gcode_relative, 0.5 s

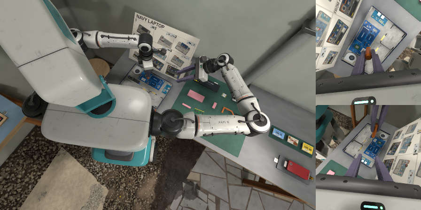R 377 -281 176, 0 71 -71, 100 0 0, 44. L 396 -95 141, 0 0 -100, -95 -30 0, 20. Base. Camera -73 -191 940, 33 1 -95, 12 -99 3

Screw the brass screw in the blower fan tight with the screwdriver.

T2 G91 G1 X-2.8 Y-0.4 Z-0.1 A0.2 B0.0 C-64.2 S9.6
